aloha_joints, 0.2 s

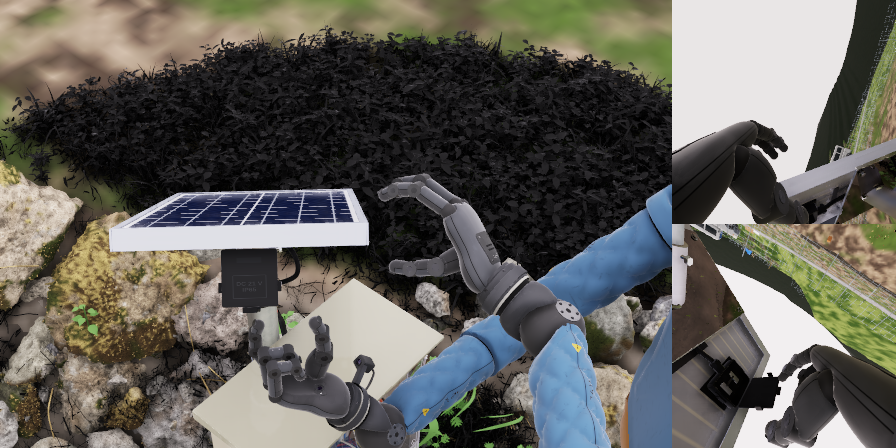R joints 46 2 -49 59 -116 -58 -41, 631 -86 1534, 7 -10 99, 99 10 -6, 35, tips 15 11 123, 27 81 125, 6 44 75, -13 40 66. L joints 102 16 -93 113 -12 -54 76, 486 -142 1645, 86 -43 -28, 2 58 -82, 76, tips 17 -1 124, 28 -92 125, 6 -93 125, -17 -92 122. Torso joints 729. Camera 603 684 2398, -3 -74 -67, -100 6 -1
[1.787, 0.284, -1.624, 1.979, -0.207, -0.936, 1.326, 0.79, 0.017, -0.001, 0.124, 0.028, -0.092, 0.125, 0.006, -0.093, 0.125, -0.017, -0.092, 0.122, 0.805, 0.028, -0.851, 1.037, -2.031, -1.017, -0.716, 0.36, 0.015, 0.011, 0.123, 0.027, 0.081, 0.125, 0.006, 0.044, 0.075, -0.013, 0.040, 0.066, 0.729]

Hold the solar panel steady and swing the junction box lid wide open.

[1.797, 0.292, -1.614, 2.047, -0.178, -0.993, 1.302, 0.81, 0.017, 0.001, 0.124, 0.028, -0.094, 0.125, 0.006, -0.095, 0.125, -0.016, -0.094, 0.121, 0.773, 0.043, -0.852, 1.090, -2.031, -1.017, -0.742, 0.36, 0.015, 0.011, 0.123, 0.027, 0.081, 0.125, 0.006, 0.044, 0.075, -0.013, 0.040, 0.067, 0.729]
